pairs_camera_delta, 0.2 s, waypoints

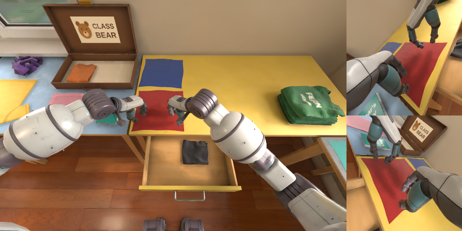R 16 2 741, -1 52 86, -57 -71 42, 28, tips 21 33 153, 30 82 155, 5 82 155. L -174 3 739, 2 51 86, -57 71 -41, 28, tips 21 -34 153, 30 -82 155, 6 -83 154. Base. Head 0 58. Camera 1410, 0 -53 -85

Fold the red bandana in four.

R: position x=+0 y=+4 z=+7 grip=-1 thumb thumb_x=+0 thumb_y=+0 thumb_z=+0 index index_x=+0 index_y=-1 index_z=+0 middle middle_x=+0 middle_y=+0 middle_z=+0 | L: position x=+0 y=+4 z=+7 grip=+1 thumb thumb_x=+0 thumb_y=+0 thumb_z=+0 index index_x=+0 index_y=+1 index_z=+0 middle middle_x=+0 middle_y=+0 middle_z=+0 | base forward=+0 left=+0 turn_left=+0.0
